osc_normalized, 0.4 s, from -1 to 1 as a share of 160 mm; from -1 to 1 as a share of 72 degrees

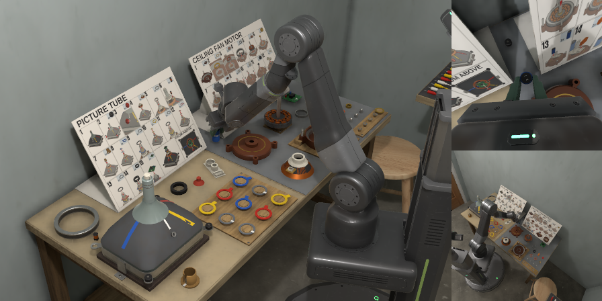R 523 -317 53, 35 -38 -86, -73 -69 0, 25. Base. Camera 152 1361 1198, 16 -80 -58, -98 -20 0

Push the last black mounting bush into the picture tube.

[-0.008, 0.274, 0.002, -0.002, 0.001, -0.114, 0.63, 0.000, 0.000, 0.000]
